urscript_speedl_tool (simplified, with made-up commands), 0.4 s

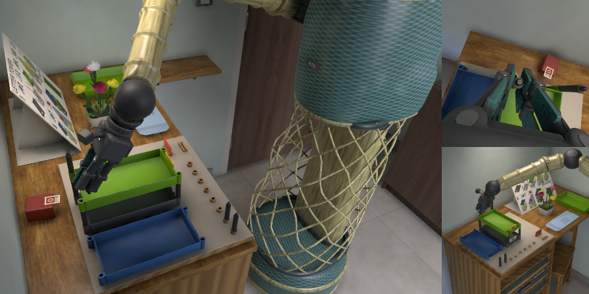R -257 638 647, -48 84 -25, -46 0 89, 13. Base. Camera 838, 5 62 78, 100 -8 0

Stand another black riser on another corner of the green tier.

speedl(in_tool([0.018, 0.007, 0.049, 0.00, 0.00, 0.00]), a=5)
rq_move(255)
set_base([0.000, 0.000, 0.000])
